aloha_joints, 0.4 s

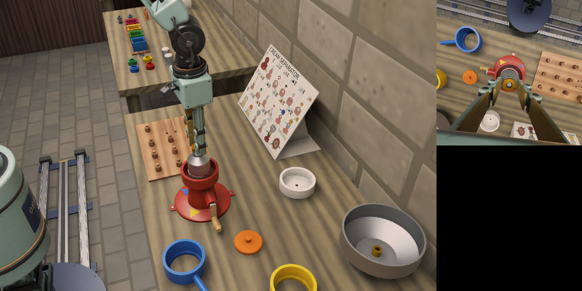R joints 5 31 121 0 28 169, 660 -57 241, 0 0 -100, -10 99 0, 45. Torso joints 161. Camera 487 -977 974, 20 76 -62, 96 -28 -4
[0.089, 0.539, 2.115, -0.007, 0.484, 2.957, 0.25, 0.161]

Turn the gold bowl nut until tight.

[0.089, 0.540, 2.116, -0.006, 0.483, 2.861, 0.26, 0.161]
